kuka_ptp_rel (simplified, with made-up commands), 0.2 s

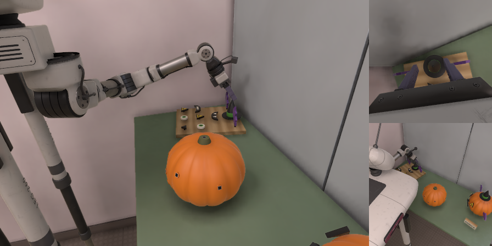R joints -63 76 70 91 106 78 -2, 866 160 127, 49 -18 -86, -34 -94 0, 64. Torso joints 606. Base. Camera 344 -637 476, 30 84 -46, 93 -37 -6

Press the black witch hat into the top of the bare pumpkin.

PTP_REL {A1 -0.33, A2 -1.10, A3 1.61, A4 1.55, A5 3.07, A6 -0.43, A7 -5.69}
